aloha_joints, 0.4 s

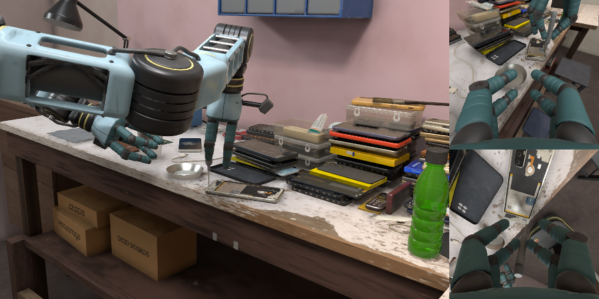R joints 72 42 -64 78 -99 96 -8, 554 -231 795, -1 15 -99, -75 -65 -9, 44, tips 19 -30 131, 19 30 131, -19 10 129, -19 -14 131. L joints 69 37 -95 108 -161 23 -35, 514 -62 777, 52 -74 -42, -82 -57 0, 20, tips 19 18 131, 19 -18 131, -19 -18 131, -19 18 131. Torso joints 540. Camera -100 -897 1070, 68 68 -27, 71 -71 1
[1.199, 0.648, -1.652, 1.886, -2.814, 0.397, -0.610, 0.18, 0.019, 0.018, 0.131, 0.019, -0.018, 0.131, -0.019, -0.018, 0.131, -0.019, 0.018, 0.131, 1.251, 0.730, -1.121, 1.370, -1.727, 1.668, -0.138, 0.39, 0.019, -0.030, 0.131, 0.019, 0.030, 0.131, -0.019, 0.010, 0.129, -0.019, -0.014, 0.131, 0.540]

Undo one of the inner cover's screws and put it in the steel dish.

[1.198, 0.647, -1.652, 1.886, -2.815, 0.397, -0.610, 0.18, 0.019, 0.018, 0.130, 0.019, -0.018, 0.130, -0.019, -0.018, 0.130, -0.019, 0.018, 0.130, 1.165, 0.845, -1.078, 1.653, -1.852, 1.617, 1.083, 0.39, 0.019, -0.030, 0.131, 0.019, 0.030, 0.131, -0.019, -0.005, 0.122, -0.019, 0.004, 0.123, 0.540]
